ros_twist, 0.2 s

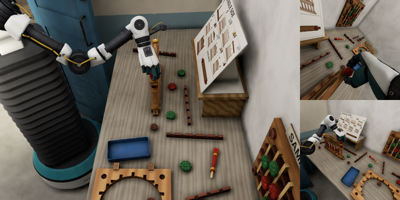R 460 -541 245, 1 0 -100, -23 -97 0, 29, tips 15 23 124, 24 67 126, 6 67 125, -10 42 56, -22 42 51. Base. Camera 13 -1303 1024, 33 60 -73, 84 -54 -6

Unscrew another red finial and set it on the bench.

twist: {linear: {x: -0.002, y: -0.002, z: -0.003}, angular: {x: 0.00, y: 0.00, z: -0.04}}
gripper: {position: 0.028}
thumb: {thumb_x: 0.000, thumb_y: 0.000, thumb_z: 0.000}
index: {index_x: 0.000, index_y: 0.000, index_z: 0.000}
middle: {middle_x: 0.000, middle_y: 0.000, middle_z: 0.000}
ring: {ring_x: 0.000, ring_y: 0.000, ring_z: 0.000}
little: {little_x: 0.000, little_y: 0.000, little_z: 0.000}
cmd_vel: {linear: {x: 0.000, y: 0.000}, angular: {z: 0.00}}
